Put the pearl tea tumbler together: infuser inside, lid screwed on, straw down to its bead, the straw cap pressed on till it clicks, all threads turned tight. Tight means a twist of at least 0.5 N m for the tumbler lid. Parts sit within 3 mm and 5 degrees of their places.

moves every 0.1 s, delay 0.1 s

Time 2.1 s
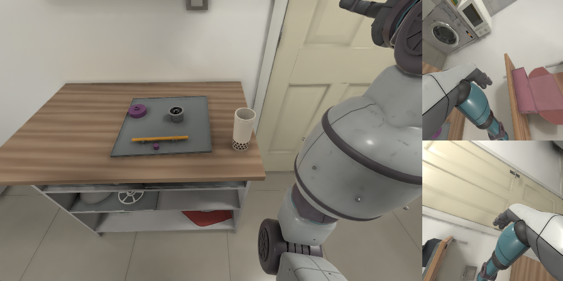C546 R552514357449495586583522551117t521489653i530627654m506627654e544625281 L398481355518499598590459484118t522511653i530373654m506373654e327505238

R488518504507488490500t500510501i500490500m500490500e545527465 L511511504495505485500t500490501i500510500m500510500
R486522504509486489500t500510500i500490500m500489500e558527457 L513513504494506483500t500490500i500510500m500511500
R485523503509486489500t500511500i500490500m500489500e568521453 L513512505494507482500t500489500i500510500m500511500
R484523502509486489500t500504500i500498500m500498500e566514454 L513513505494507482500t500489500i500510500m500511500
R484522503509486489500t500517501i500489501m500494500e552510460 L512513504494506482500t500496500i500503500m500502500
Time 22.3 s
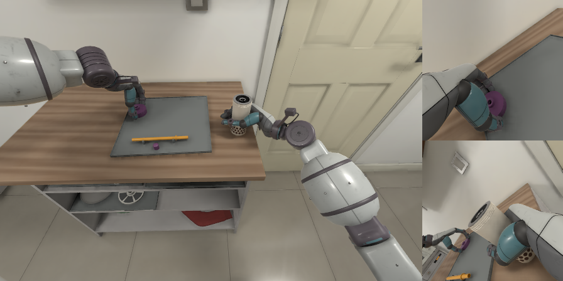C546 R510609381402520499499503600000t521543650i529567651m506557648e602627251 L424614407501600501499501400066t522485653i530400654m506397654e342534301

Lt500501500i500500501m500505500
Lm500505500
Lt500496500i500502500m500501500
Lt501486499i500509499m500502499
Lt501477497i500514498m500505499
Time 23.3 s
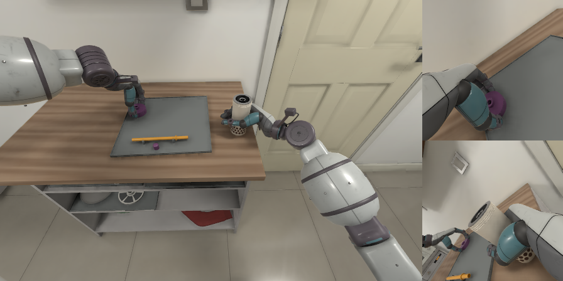C546 R510609381402520499499503600000t521543650i529567651m506557648e602627251 L424612407501600501499501400061t521483653i530402655m505401654e342534300

L509466499500497500500
L525466495500493500500
L541472490500488500500e519481524
L551478488500485500500
L554480488500484500500
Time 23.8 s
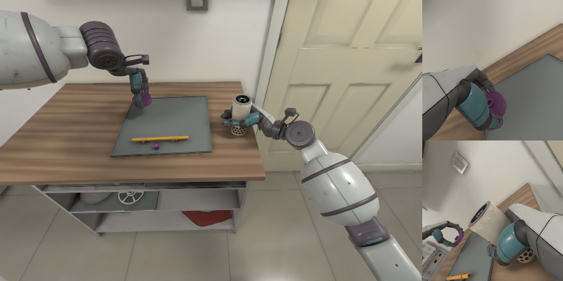C546 R510609381402520499499503600000t521543650i529567651m506557648e602627251 L439597403501600502514502401061t521483653i530402655m506401654e348528308

L554483487499484501500e538477539
L554483488499484501500e544474540
L554482488500484501500e548476539
L555482488500484500500e551478537
L554483487499484500500e554476534
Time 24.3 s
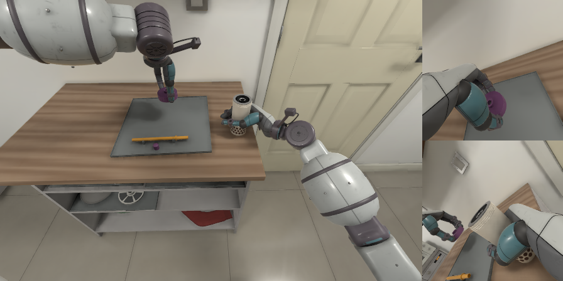C546 R509609381402520499499503600000t521543650i529567651m506557648e602627251 L466588396501600502542501409061t521483653i530402655m506401654e371516327

L554483487499485500500e559478532
L554482487500485501500e560481529
L555484487500484501500e562482526
L554487488499484500500e563486523
L554490488499484500500e563487519
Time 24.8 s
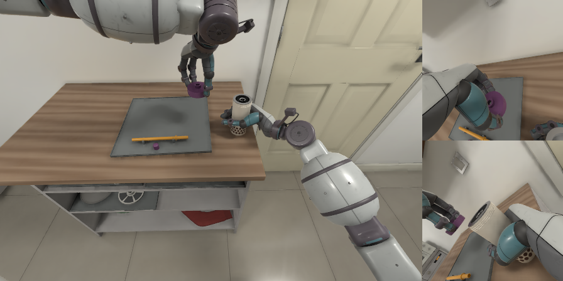C546 R509609381402520499499503600000t521543650i529567651m506557648e602627251 L494579389501600502566501425061t521483653i530402655m506401654e401507341

L552495488499485500500e566480513
L551498488500485500500e565479508
L547500488500486500500e562478503
L542502490500488500500e555485501
L530500494500491500500e540491500
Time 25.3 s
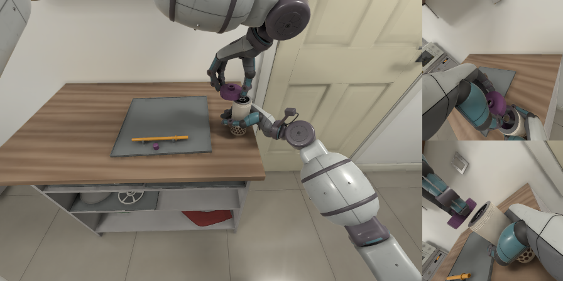C546 R509609381402520499499503600000t521543650i529567651m506557648e602627251 L519578383501600501583500445061t521483653i530402655m506401654e433497345

L518502496500495500500
L508501498500498500500
hold
hold
hold
L500502501
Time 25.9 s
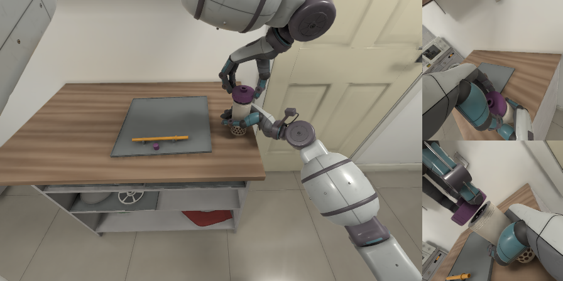C546 R510609381402520499499503600000t521543650i529567651m506557648e602627251 L524579382500600501586500449061t521483653i530402655m506401654e440497345

L501505501499500499500
L501508501
L500508501
L500509501
L500508500
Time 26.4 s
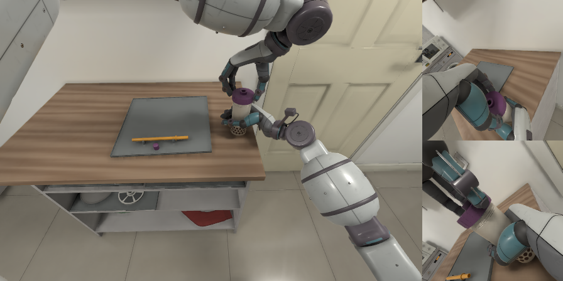C546 R510609381402520499499503600000t521543650i529567651m506557648e602627251 L524582382501600500586499449061t521483653i530402655m506401654e440499346

L500508500
L500506500500503500500
L501504500500520500500e487496498
L501502500500539500500e471493496
L500502499500549500500
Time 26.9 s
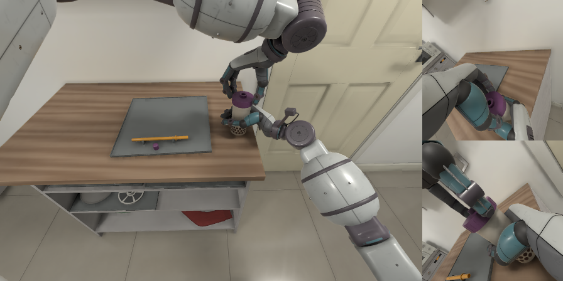C546 R509609381402520499499503600000t522543650i529567651m506557648e602627251 L525584382501600500569500428061t521484653i530403655m506401654e434499346

R499501500500500500500 L500502499500551500500t503475496e451499494
L500502499500552499500
L500502499500552499500e444508491
L499502499500551499500
L499502499500551499500e450514489
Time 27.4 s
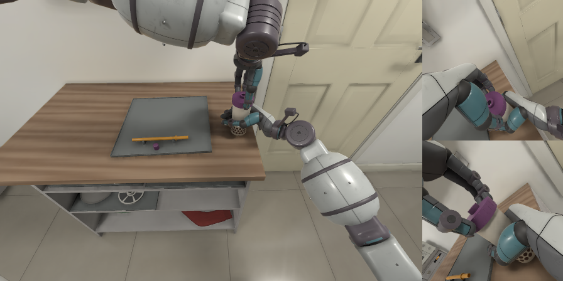C546 R510609381402521499499503600000t521543650i529567651m506557648e602627251 L525585381499600500484500401061t522484653i530403655m506402654e409501342

L499502500499547499500e458511489
L499502500499542499500e469506490
L499502500499538498500
L499501500499535498500e482512496
L499502501499532499500
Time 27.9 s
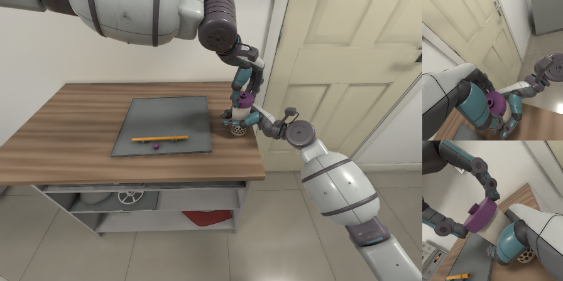C546 R510609381402521499499503600000t521543650i529567651m506557648e602627251 L525584380500600501421500438061t522484653i530403655m506402654e394505338

L499502501499531500500
L500502500499532500500e494536507
L499502500499532499500e497544509
L498502501499532499500
L498502501499535500500
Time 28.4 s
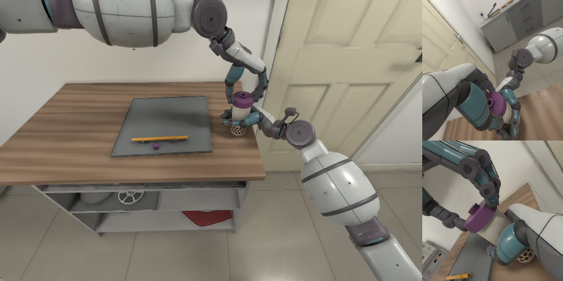C546 R510608381402521499499503600000t522543650i529567651m506557648e602627251 L524584380501600501400501490061t523484653i530403655m506402654e392520341

L499502500499538501500
L500502501499533500500t500475496e521517511
L500502501499519500500
hold
hold
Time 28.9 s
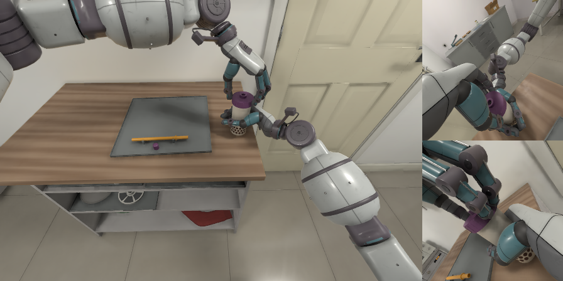C546 R510609381402521499499503600000t522543650i529567651m506557648e602627251 L524584380501600501406501533061t522484653i530403655m506402654e399528345

hold
L500500501499503501500t500485498i500510499m500505499
L500499501500505501500t500497500i500502500m500501500
L500499500500504500500t500501500i500499500m500499500
L500499500500499500500
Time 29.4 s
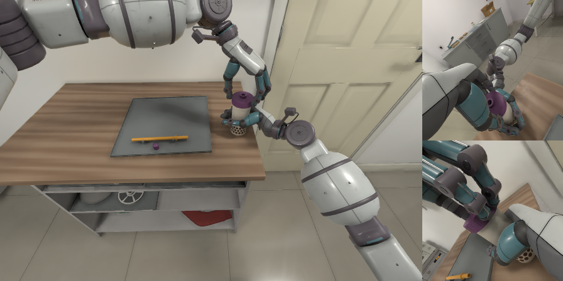C546 R509608381402521499499503600000t522543650i529567651m506557648e602627251 L524584380500600501407500538064t523485653i530402655m505401654e400528345

L500500500500484500500t499500500i500499500m500499500
L501500500500469500500t500501500i500499500m500499500e479483489
Ri500488496m500501500 L501499500500462500500t500503500i500496500m500496500
L501499500500464499500t500505500i500492500m500494500
L502500500500466499500e490476491
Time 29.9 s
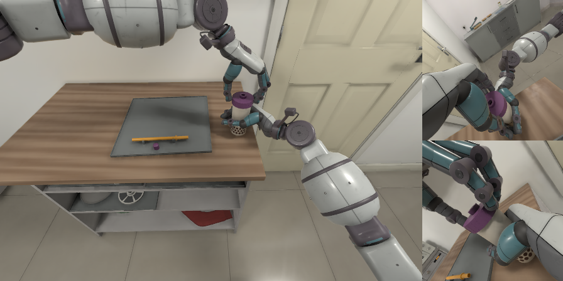C546 R510609381402521499499503600000t522543650i530568651m506558648e602627251 L524584380500600500400500491072t522489653i530397655m505397654e393521341

L501500501501467500500t500502500i500497500
L501499500501467500500
L501500500501468500500t500499500i500501500e500490498
L501501501501468499500e504506503
L501501502500465500500
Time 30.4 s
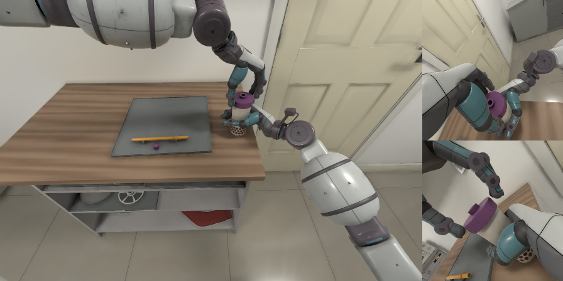C546 R509609381402521499499503600000t522543650i530568651m506558648e602627251 L525584380500600500422500438076t522490653i530394655m505394654e392514340

L501501501500461500500
L502499501501458500500
L502500501501453501500e537486511
L501501502501448501500
L501500503501445501500e557486513
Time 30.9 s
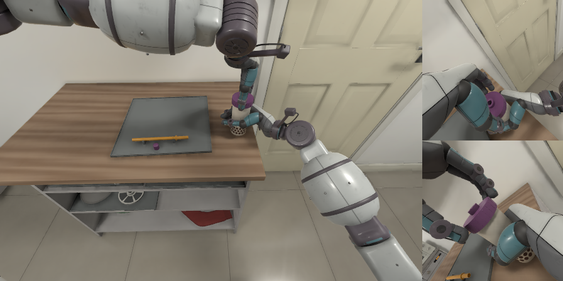C546 R510609381402521499499503600000t522543650i530568651m506558648e602627251 L525584381502600499489499401076t522490653i530394655m505394654e407510344

L500500503501444501500
L499500502500444502500e559494510
L499501501500444502500t500499500m500501500e561484504
L499500501500444502500t500496500i500504500m500505500e560480500
L499498501500447502500e548491500
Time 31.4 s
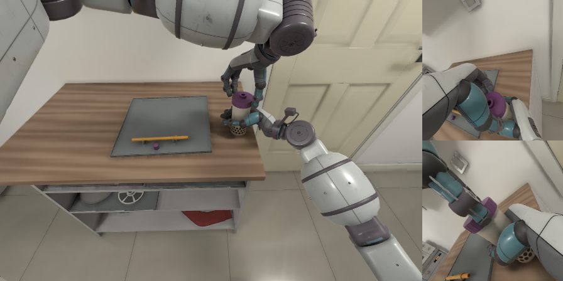C546 R509609381402521499499503600000t522543650i530568651m506558648e602627251 L524585382503600500578498437073t522489653i530395655m505396654e435504348

L500499501500465502500t499496500i500504500m500505500
L499501501500488502500t499496500i500505500m500505500
L500500500500516501500t500496500m500505500
L501500499500539501500t500501500i500505500m501500500e475489496
L501500498500551500500i500505500m500499500
